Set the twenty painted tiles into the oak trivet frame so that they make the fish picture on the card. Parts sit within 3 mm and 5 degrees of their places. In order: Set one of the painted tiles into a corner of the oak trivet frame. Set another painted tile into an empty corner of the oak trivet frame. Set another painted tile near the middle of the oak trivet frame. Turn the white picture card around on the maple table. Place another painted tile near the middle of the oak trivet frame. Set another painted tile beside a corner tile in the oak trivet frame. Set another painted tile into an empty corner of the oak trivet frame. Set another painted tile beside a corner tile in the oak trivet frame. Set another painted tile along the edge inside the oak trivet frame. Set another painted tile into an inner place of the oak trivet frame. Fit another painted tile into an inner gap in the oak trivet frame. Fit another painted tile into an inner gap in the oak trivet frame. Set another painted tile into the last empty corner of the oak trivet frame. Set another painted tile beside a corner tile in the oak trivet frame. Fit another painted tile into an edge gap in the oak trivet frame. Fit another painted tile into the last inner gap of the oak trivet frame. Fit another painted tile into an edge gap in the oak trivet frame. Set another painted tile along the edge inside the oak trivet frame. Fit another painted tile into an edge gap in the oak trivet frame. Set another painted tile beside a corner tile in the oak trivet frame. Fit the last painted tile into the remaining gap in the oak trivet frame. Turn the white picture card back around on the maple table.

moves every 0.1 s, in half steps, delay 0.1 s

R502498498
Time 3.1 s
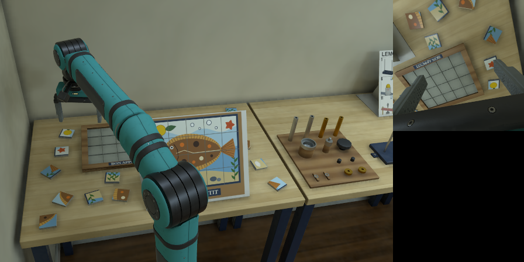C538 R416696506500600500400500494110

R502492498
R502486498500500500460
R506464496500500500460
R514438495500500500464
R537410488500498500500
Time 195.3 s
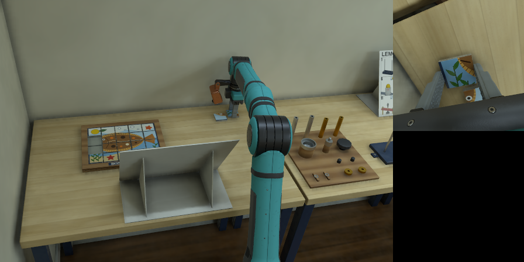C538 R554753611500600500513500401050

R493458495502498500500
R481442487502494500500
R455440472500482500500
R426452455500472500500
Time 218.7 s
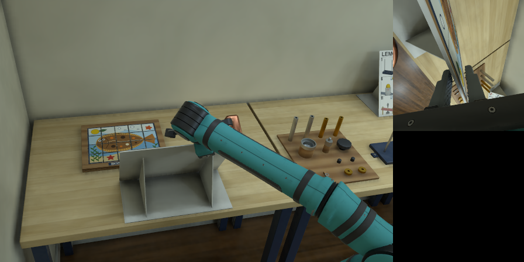C538 R520696482529579554479450584012

hold
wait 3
R498496500
R500492500
R500482498
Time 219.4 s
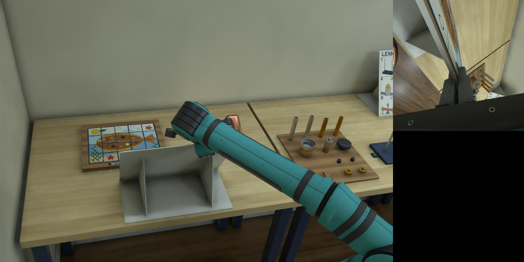C538 R520696482529579554479450584003

R500472498
R500464500501498502500
R501462504501494502500
R502468515503482503500
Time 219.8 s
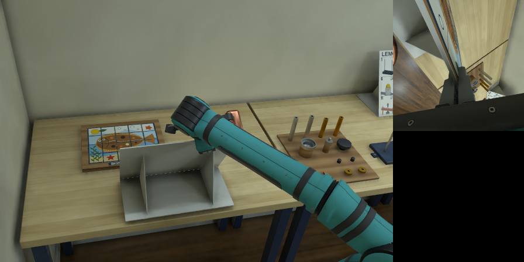C538 R520691482528579554478451584003

R505478528503470503500
R507488546503454503500
R507494560502440501500
R501496568502430501500
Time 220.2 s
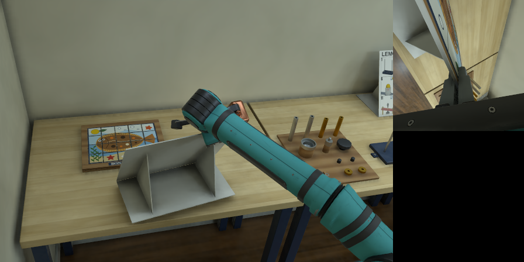C538 R521688488516580558462450578003

R496496571504426500500
R488496572504424501500
R482496572504424501500
R473494569504422502500
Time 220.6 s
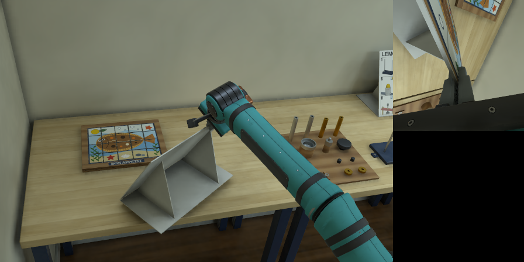C538 R520688500489580559432451554003

R468496563504422502500
R463496558505422502500
R457496551503424503500
R453496543503422503500
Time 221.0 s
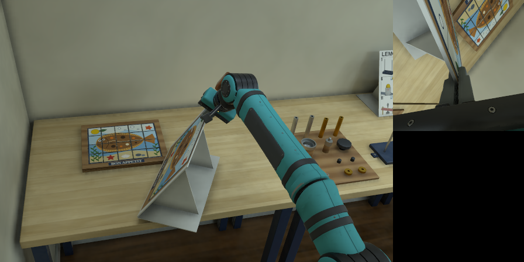C538 R514688511463580548415450516003

R450496534502422502500
R448496526502422502500
R446496518500422502500
R444498509500420502500
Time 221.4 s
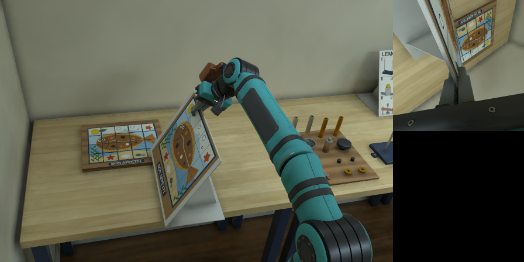C538 R506688517445579526417451474003

R444498501499420502500
R446498492499420502500
R448496484499420502500
R453498475499420502500
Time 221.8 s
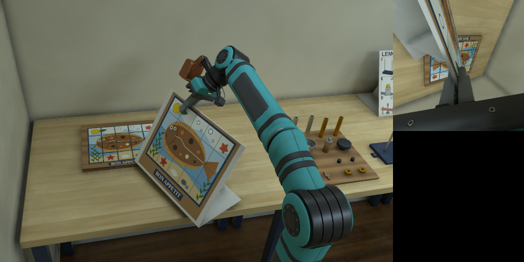C538 R496688518439579498438451438003

R459498469499420501500
R464498462497420502500
R468496456496422500500
R475498452497424499500
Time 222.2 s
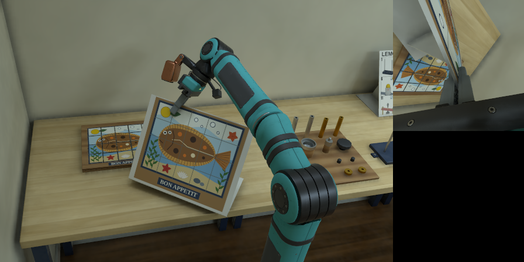C538 R489688513447579470474451417003

R484498450498426499500
R492500455498436500500
R497508462498450500500
R500516472498466500500
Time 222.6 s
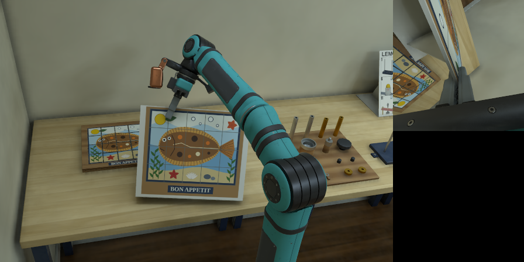C538 R486689506464579451511451414003

R501524482498480498500
R502528492
R503528497
R503520497
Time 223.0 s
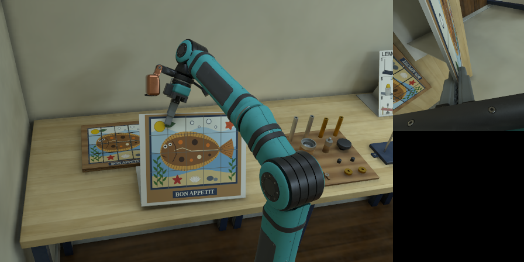C538 R486693503472579446521450416003

R503512497
hold
hold
hold
